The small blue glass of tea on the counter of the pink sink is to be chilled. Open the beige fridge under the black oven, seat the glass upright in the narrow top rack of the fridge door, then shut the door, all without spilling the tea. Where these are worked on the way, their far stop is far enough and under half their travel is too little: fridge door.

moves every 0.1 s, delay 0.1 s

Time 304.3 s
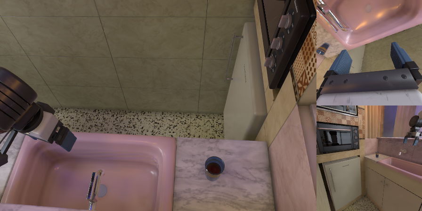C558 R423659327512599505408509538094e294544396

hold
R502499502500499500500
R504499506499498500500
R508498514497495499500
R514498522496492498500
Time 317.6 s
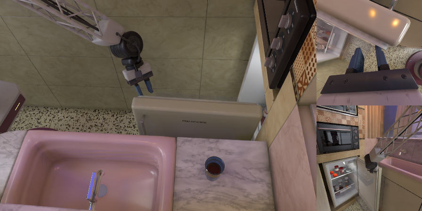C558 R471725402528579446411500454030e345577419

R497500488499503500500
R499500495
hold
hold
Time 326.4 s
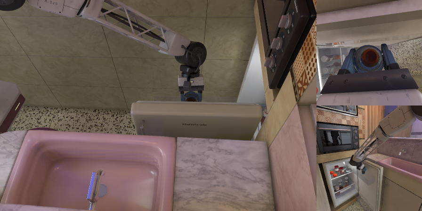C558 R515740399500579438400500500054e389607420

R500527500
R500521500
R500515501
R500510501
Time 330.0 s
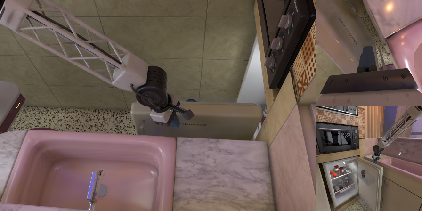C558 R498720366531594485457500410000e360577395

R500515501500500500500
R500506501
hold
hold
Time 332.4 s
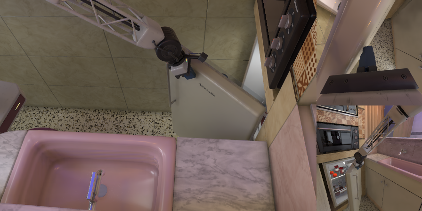C558 R518726425547588494488500401000e371585418

R539501533499494493500
R541501530500495494500
R543501527500496494500
R544501524500497495500
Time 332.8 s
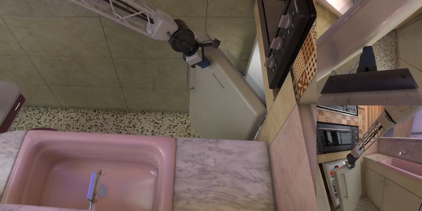C558 R534727439555583498496500400000e379593424

R544501521500498496500
R542501516500498497500
R539501513500498497500
R534501509500498497500
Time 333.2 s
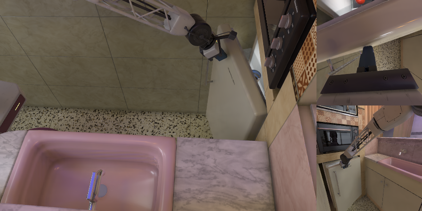C558 R550727447559581499499500400000e390603428

R528501506500498498500
R522500503
R518500502500499499500
R516500502500499498500
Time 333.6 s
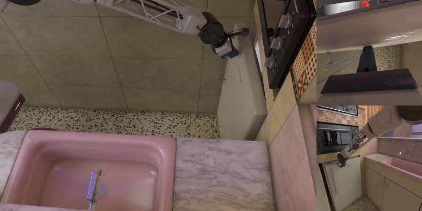C558 R564728450561579501502500400000e398611430

R516500502
R512501502
R508501501
hold
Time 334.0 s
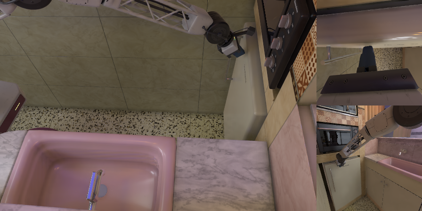C558 R569728451563578501502500400000e401615430

hold
hold
hold
hold
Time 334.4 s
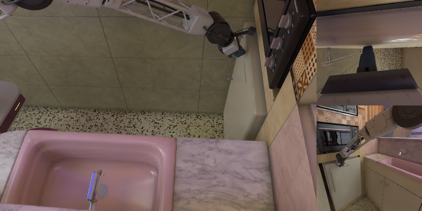C558 R570728451563578501502500400000e402616430

R497499500
R491498500500500499540
R482496500500500500540
R474494500500500500540
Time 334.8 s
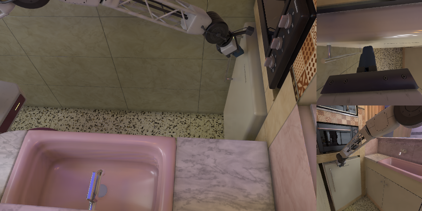C558 R567727451563578501502500400000e400614430

R466489501500500500540
R459488501500500501540
R455487500500501501540
R455487500500501501540
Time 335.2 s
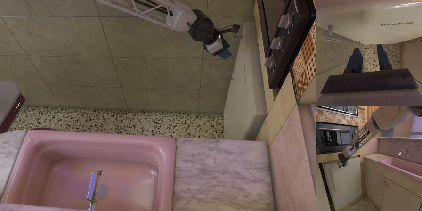C558 R552723451563578501502500400044e391604430

R461489500500501501540
R470491500500500501527
R480494500500500501500
R488497500
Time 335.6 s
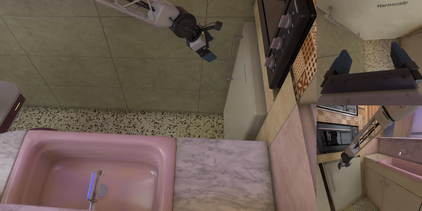C558 R537718450562578501501500400094e378593429

R494499500
hold
hold
hold
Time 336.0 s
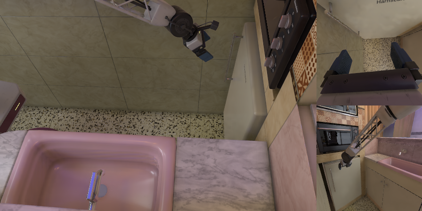C558 R535718450562579501501500400094e376591429

hold
hold
hold
hold
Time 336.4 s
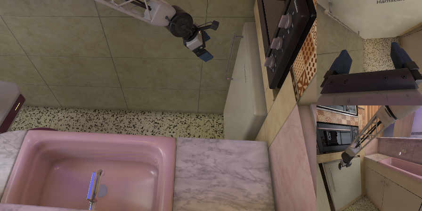C558 R535718450562579501501500400094e376591429

hold
hold
hold
hold
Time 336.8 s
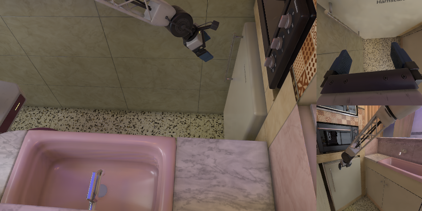C558 R535718450562579501501500400094e376591429

hold
hold
hold
hold
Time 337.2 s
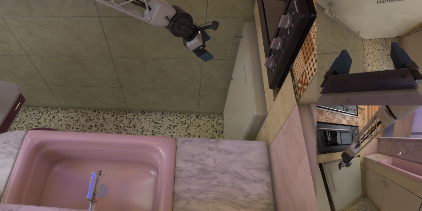C558 R535718450562579501501500400094e376591429

done
